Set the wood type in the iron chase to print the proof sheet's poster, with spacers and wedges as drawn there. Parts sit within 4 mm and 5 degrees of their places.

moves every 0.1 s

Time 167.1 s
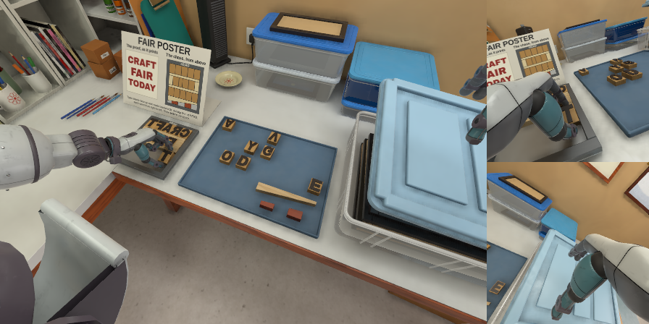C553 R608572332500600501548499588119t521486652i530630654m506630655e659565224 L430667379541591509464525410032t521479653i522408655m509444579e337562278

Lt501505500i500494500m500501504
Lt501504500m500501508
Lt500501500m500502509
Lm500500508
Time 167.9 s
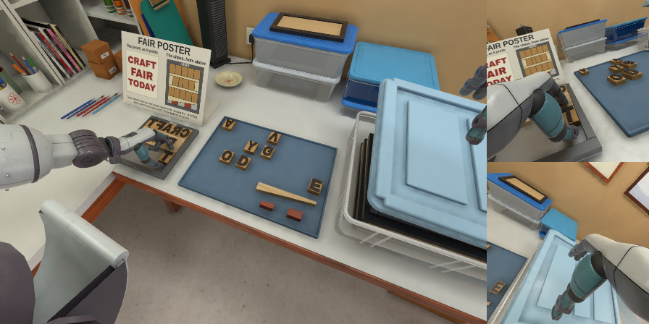C553 R608572332500600501548499588119t521486652i530630654m506630655e659565224 L430667379541591509464525410037t521482653i522403655m509446592e337561279

hold
Le499498500
hold
hold
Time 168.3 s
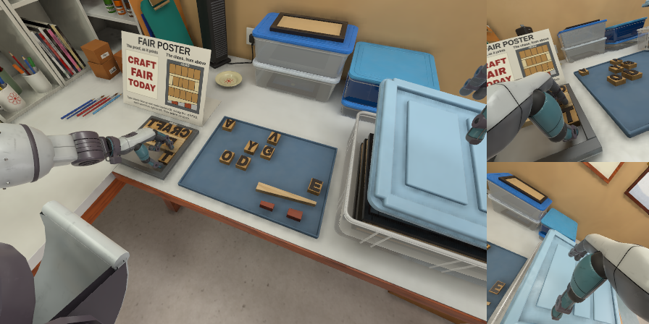C553 R608572332500600501548499588119t521486652i530630654m506630655e659565224 L430667379541591509464525410037t521482653i522403655m509446592e338561279

Le500498503
hold
L500500501
hold
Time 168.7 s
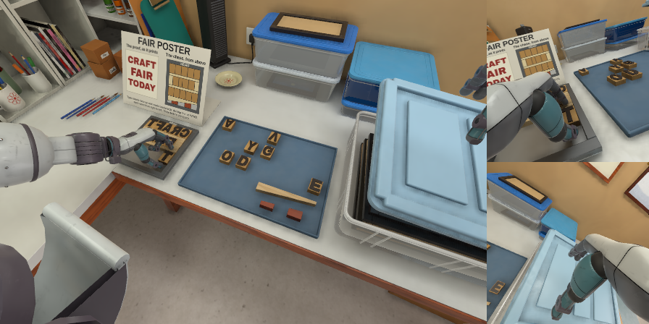C553 R608572332500600501548499588119t521486652i530630654m506630655e659565224 L429667379541591509464525410037t521481653i522403655m509446592e337560280

Le500501499
Le500502498
L500499501501500499500e499503497
L501496504502500499500e499500501
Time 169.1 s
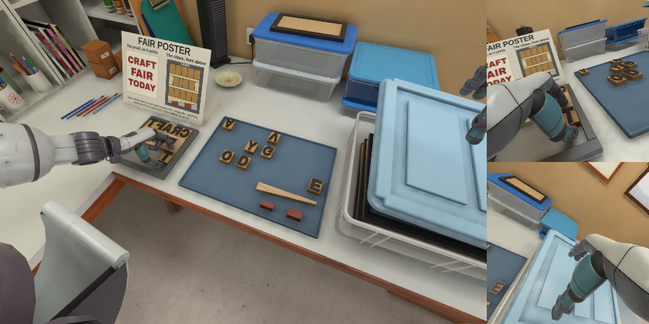C553 R608572332500600501548499588119t521486652i530630654m506630655e659565224 L430667379541591509464525410037t521481653i522403655m509446592e338561279

L503494506503500499500e500501501
L503495506e500500501
L502495503502500499500e500500500
L501488502
